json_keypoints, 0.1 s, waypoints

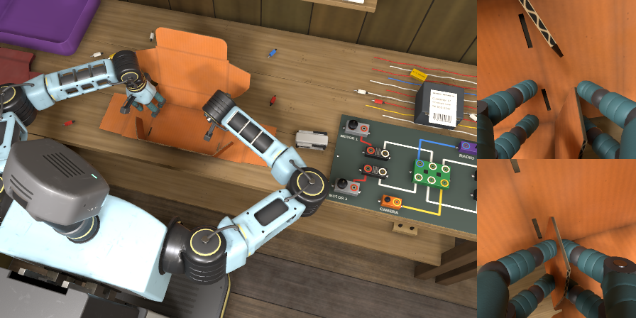R 533 -115 59, 39 16 -90, 14 96 23, 0, tips 19 -6 129, 19 7 131, -19 6 129, -19 -7 131. L 514 115 45, 6 -3 -100, 21 98 -1, 34, tips 19 26 131, 19 -24 131, -19 -25 131, -19 24 131. Base. Camera -65 -378 1181, 38 14 -91, 26 -96 -4
{"right": {"points": [486.1, -134.3, 167.6, 532.0, -124.4, 56.8, 534.8, -105.1, 61.4], "thumb": [18.8, -5.5, 129.5], "index": [18.6, 6.9, 130.7], "middle": [-18.6, 5.9, 129.3], "ring": [-18.6, -7.5, 130.7]}, "left": {"points": [507.3, 118.5, 164.9, 520.0, 141.6, 44.8, 508.8, 89.1, 45.5], "thumb": [18.5, 25.6, 130.6], "index": [18.6, -24.4, 131.0], "middle": [-18.6, -24.8, 131.2], "ring": [-18.6, 24.0, 130.6]}, "base": [0.0, 0.0, 0.000]}

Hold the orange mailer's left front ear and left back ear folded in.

{"right": {"points": [486.6, -133.6, 164.0, 531.7, -123.4, 52.8, 534.7, -103.6, 57.8], "thumb": [19.0, 15.5, 117.5], "index": [17.6, -29.1, 99.7], "middle": [-18.6, -31.7, 94.3], "ring": [-19.6, 16.8, 118.6]}, "left": {"points": [498.9, 118.3, 161.1, 511.6, 143.5, 41.0, 499.5, 88.0, 41.5], "thumb": [18.5, 26.9, 130.4], "index": [18.6, -25.8, 131.1], "middle": [-18.6, -26.5, 130.9], "ring": [-18.6, 25.0, 131.2]}, "base": [0.1, -0.3, 0.000]}
